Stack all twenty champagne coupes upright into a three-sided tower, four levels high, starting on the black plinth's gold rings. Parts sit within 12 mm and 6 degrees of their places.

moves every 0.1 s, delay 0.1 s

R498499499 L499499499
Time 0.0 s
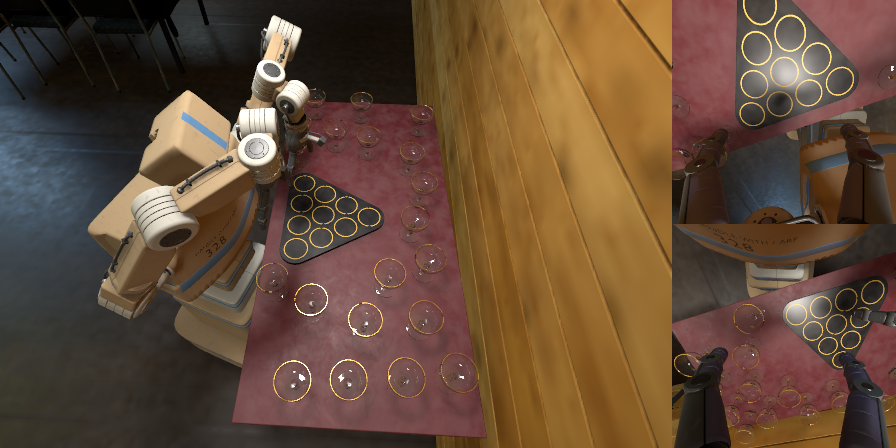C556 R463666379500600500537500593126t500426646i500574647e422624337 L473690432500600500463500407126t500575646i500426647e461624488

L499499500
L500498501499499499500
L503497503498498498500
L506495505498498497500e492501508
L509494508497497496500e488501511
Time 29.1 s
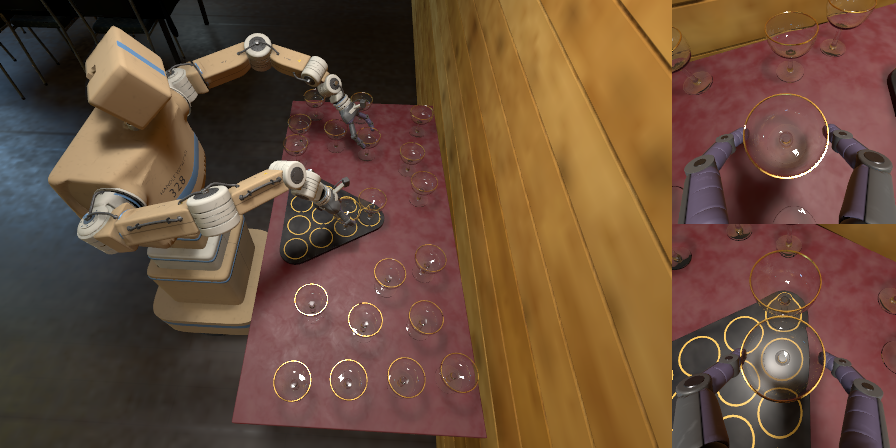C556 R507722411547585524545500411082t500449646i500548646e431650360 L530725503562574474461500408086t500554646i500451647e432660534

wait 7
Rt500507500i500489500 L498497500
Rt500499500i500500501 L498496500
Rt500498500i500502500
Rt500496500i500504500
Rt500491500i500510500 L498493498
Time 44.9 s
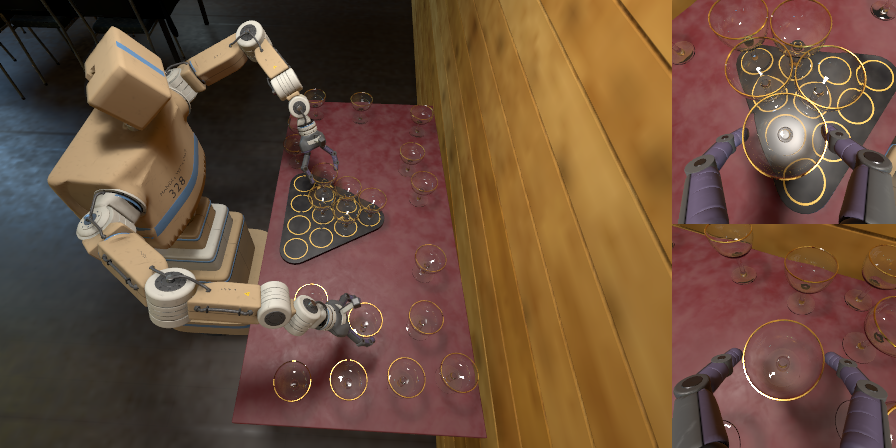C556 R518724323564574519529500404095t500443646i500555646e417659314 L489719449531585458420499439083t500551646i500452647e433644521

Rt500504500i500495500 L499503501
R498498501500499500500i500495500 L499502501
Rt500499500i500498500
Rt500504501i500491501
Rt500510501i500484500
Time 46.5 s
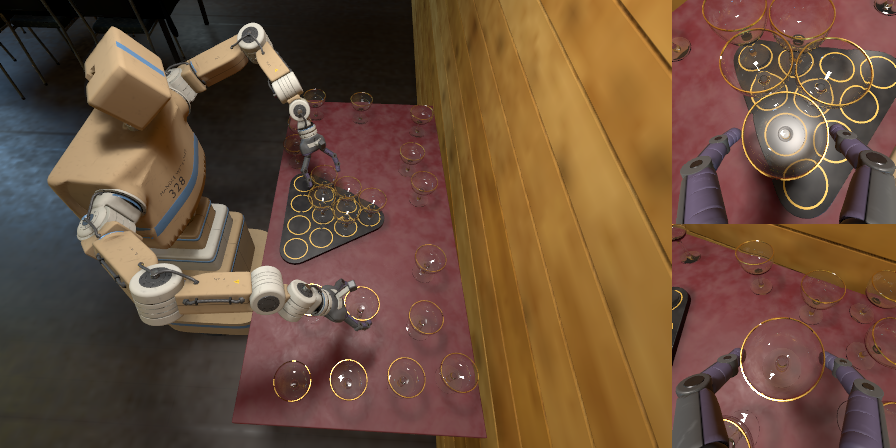C556 R514711331562574524536500407085t500447646i500549647e413651313 L489722450531585458420499439107t500563646i500440647e434646522

R480494546500491500500 L488487516t500499500
R479499548501491500500e501495503 L484485522500499500500
R478503549501491500500 L479487529500497500500
R479504548500491500500 L477491534500496500500
R480504548500491500500 L476495536500495500500
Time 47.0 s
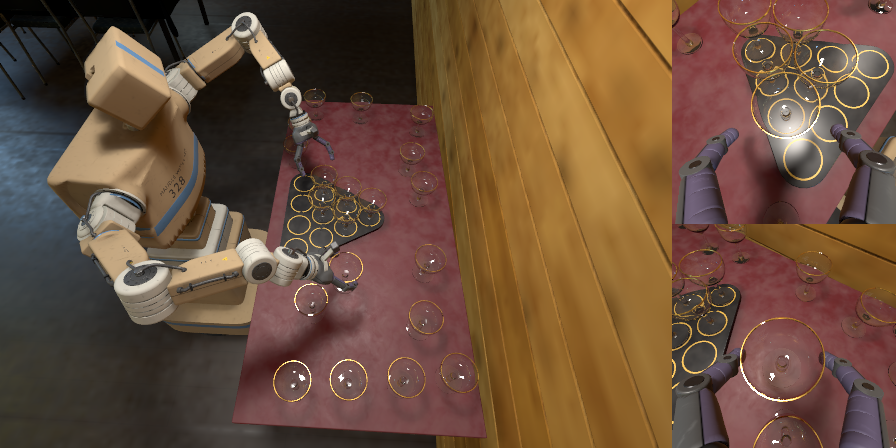C556 R504709356558574534551500414085t500447646i500549647e411647312 L482716459533585459422500438108t500563646i500438646e427642532

R480504548500491500500 L476498536500495501500
R479504548501490500500 L475500536500495501500
R479504547501490500500 L475502536500496500500
R480504545500491500500 L475504534500496500500
R482503541500492500500 L478504531501496501500
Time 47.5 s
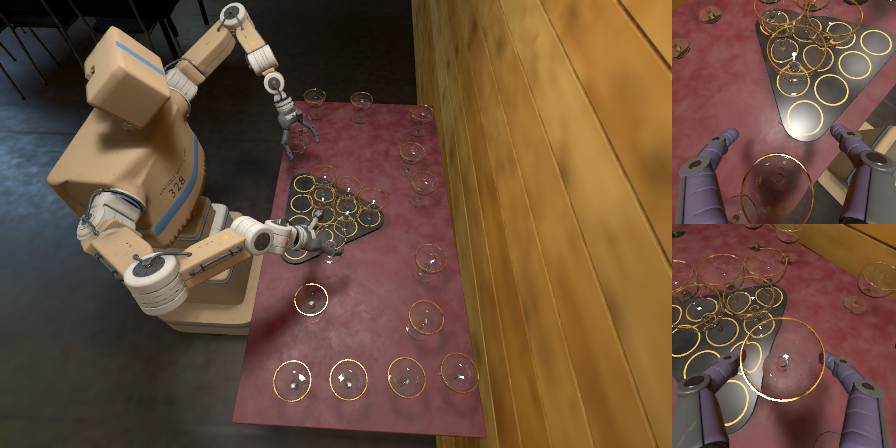C556 R493712382551574543565500424085t500447646i500549647e415647317 L469716479537584461428500431108t500563646i500438646e414644551

R485502534501493500500 L482504525501497501500e480507517
R488501526501495500500e508498514 L486503518500497500500e484506513
R492501516500497500500 L490501511
R495499508500498500500 L494500506
R498499502 L498499502
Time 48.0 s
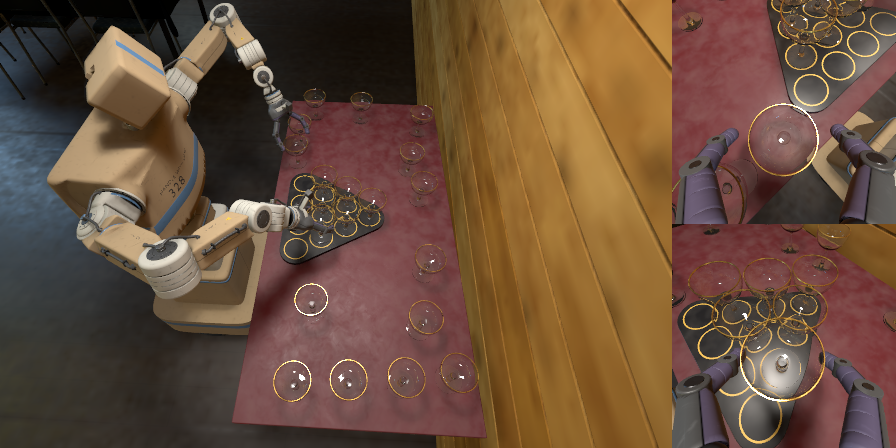C556 R487714399547574548573499431085t500447646i500549647e419646324 L461718491539584463432500427108t500563646i500438646e403649561

hold
L499498499
hold
hold
hold
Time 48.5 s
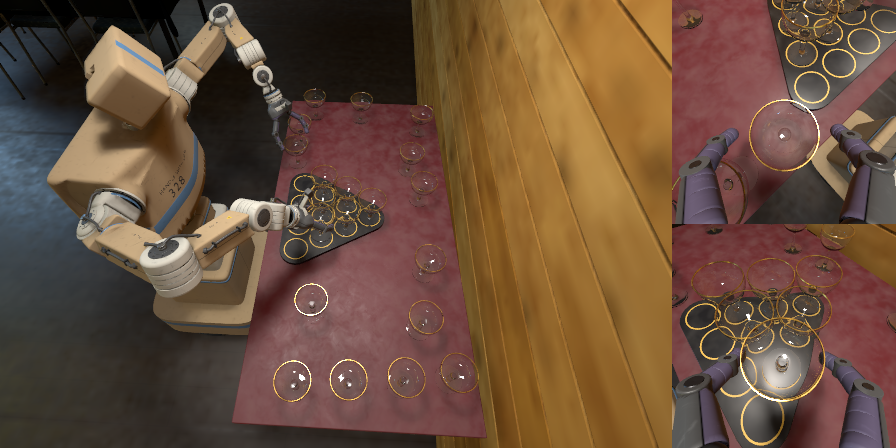C556 R486714400546574549573500432085t500447646i500549647e419646324 L460718492539584463432500427108t500563646i500438646e402649562

hold
R499499498 L499498498
hold
hold
R499498499
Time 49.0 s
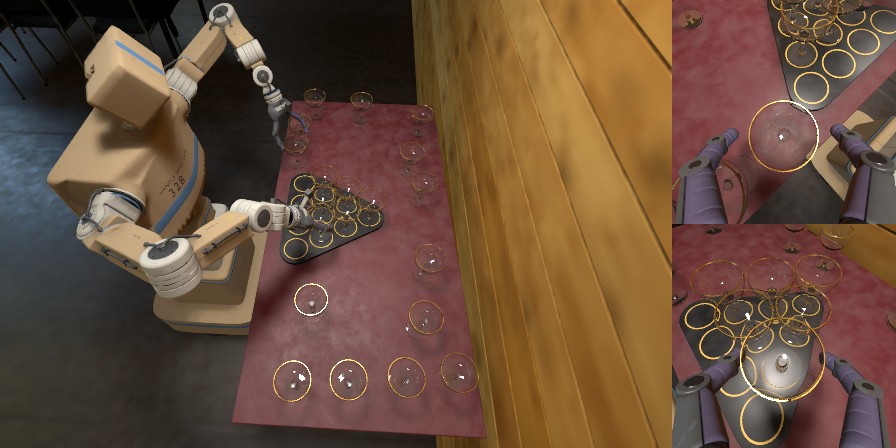C556 R486714400546574549573500432085t500447646i500549647e419646324 L460718492539584463432500427108t500563646i500438646e402649561

hold
R499500499 L499501499t500495500i500505500
R498504499 L499506499501499501500
R498508499 L499510499t500496500i500505500
R499510499500500501500 L499511499t500498500i500506500
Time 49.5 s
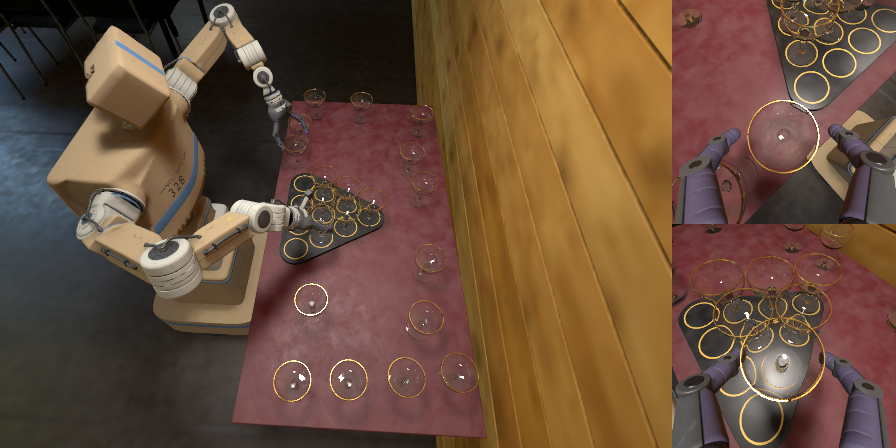C556 R486715399546574549573500432085t500447646i500549647e419647324 L460720492539585464432500427101t500559646i500442646e403649561

R499509499 L499509500t500498500i500506500
R499507500 L498506500t500498500i500506500
R498505500 L498504500t500497500i500506500
R499503499 Lt500496500i500500501
R499503499 Lt500496500i500499500
